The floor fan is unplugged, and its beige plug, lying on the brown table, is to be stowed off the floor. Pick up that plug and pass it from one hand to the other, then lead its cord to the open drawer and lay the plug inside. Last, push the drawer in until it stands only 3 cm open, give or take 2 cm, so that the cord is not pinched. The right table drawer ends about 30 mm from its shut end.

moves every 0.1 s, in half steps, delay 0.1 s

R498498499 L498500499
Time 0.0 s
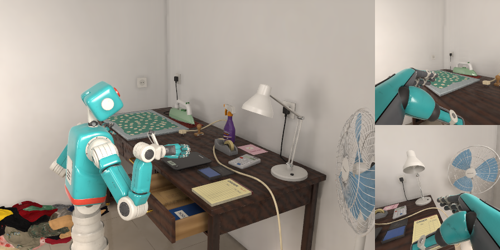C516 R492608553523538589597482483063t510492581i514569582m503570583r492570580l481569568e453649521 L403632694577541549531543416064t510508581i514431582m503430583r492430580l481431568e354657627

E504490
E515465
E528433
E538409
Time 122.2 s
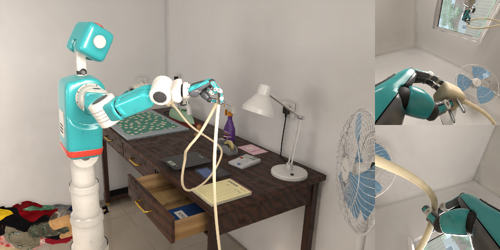C516 R523546470576554465563426522000t528531577i514527580m502520578r493528537l486528533e440558498 L479570601574555462465580548019t510485582i517456583m504456583r494472537l486473533e410590652

R497542466502506504500 L523484435514520493500
R497542466502506504500 L517488452509514495500
R496540468502506504500 L510490466507510498500i497515494
R493532474 L505492478504508498500
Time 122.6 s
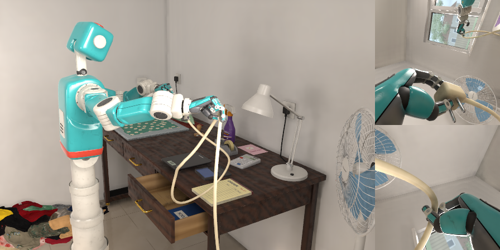C516 R524555462574556463566427519000t528531577i514527580m502521579r493528537l486528533e444560500 L486568587571557458476576561019t510485582i517456583m504456583r494472537l486473533e421582647

R492516488 L501496490
hold
R493498505502502501500
hold
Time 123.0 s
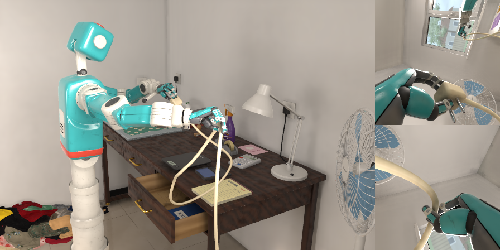C516 R524560458573557462567428518000t528531577i514527580m502521579r493528537l486528533e448560502 L487567584570557457478574563019t510485582i517456583m504456583r494472537l486473533e424580645

hold
hold
hold
L492496501498502499500
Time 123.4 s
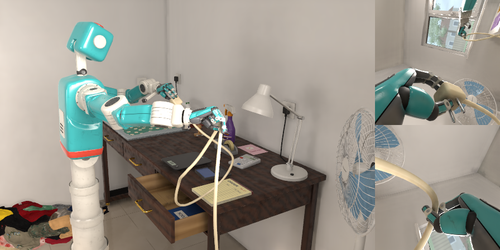C516 R524560458572558462567428517000t528531577i514527580m502521579r493528537l486528533e448560502 L487567584570557457478574563019t510485582i517456583m504456583r494472537l486473533e424580645

hold
hold
L494498501t505474490m500514493
hold
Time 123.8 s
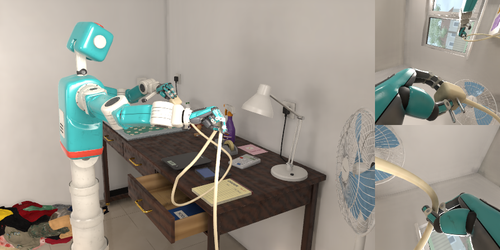C516 R524560458572558462567428517000t528531577i514527580m502521579r493528537l486528533e448560502 L486567584570557456479575563019t510485582i517456583m504456583r494472537l486473533e424580646

hold
Lm497512494
hold
hold
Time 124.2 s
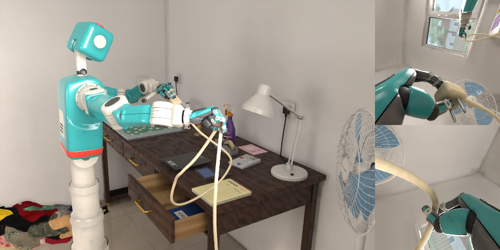C516 R524560458572558462567428517000t528531577i514527580m502521579r493528537l486528533e448560502 L486567584570557456479575563019t511485582i517457583m507456583r494472537l486473533e424580646

hold
hold
hold
hold
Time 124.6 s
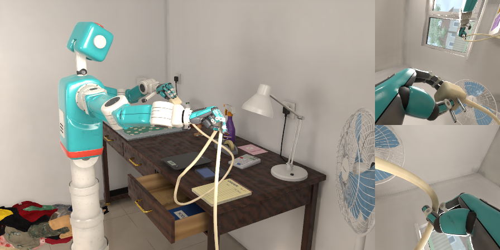C516 R524560458572558462567428517000t528531577i514527580m502521579r493528537l486528533e448560502 L486567584570557456479575563019t511485582i517457583m505457583r494472537l486473533e424580646

E487505
E461515
E428528
E397540
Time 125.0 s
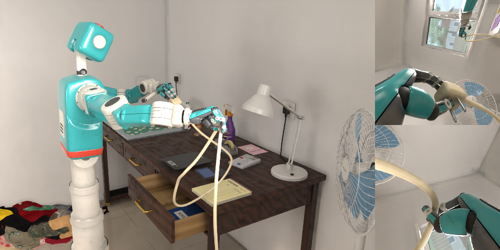C516 R524560458572558462567428517000t528531577i514527580m502521579r493528537l486528533e448560502 L486567584570557456479575563019t511485582i517457583m505457583r494472537l486473533e424580646

E377547
E371550
E380546
E402538
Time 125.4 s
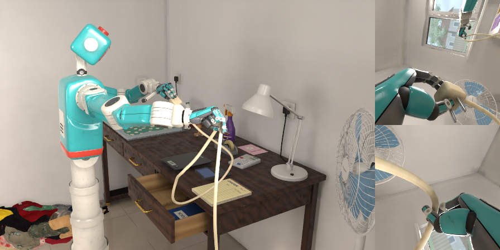C516 R524560458572558462567428517000t528531577i514527580m502521579r493528537l486528533e448560502 L487567584570557456479575563019t511485582i517457583m505457583r494472537l486473533e424580646

E436525
hold
hold
hold
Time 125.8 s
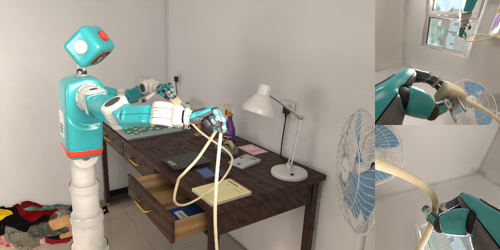C516 R524560458572558462567428517000t528531577i514527580m502521579r493528537l486528533e448560502 L486567584570557456479575563019t511485582i517457583m505457583r494472537l486473533e423580646

hold
hold
hold
hold
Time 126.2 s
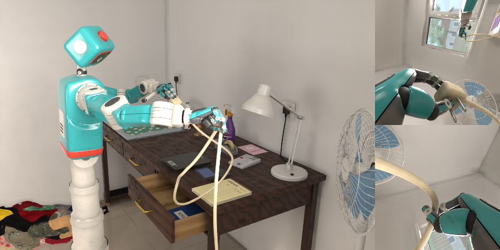C516 R524560458572558462567428517000t528531577i514527580m502521579r493528537l486528533e448560502 L486567584570557456479575563019t512485582i517457583m505457583r494472537l486473533e423580646

hold
hold
hold
hold
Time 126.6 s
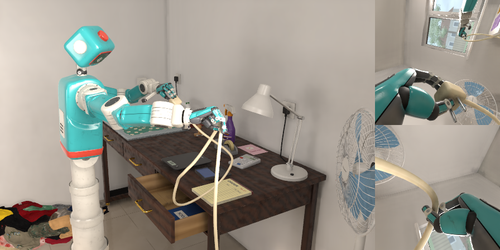C516 R524560458572558462567428517000t528531577i514527580m502521579r493528537l486528533e448560502 L486567584570557456479575563019t512485582i517457583m505457583r494472537l486473533e423580646

hold
hold
hold
hold
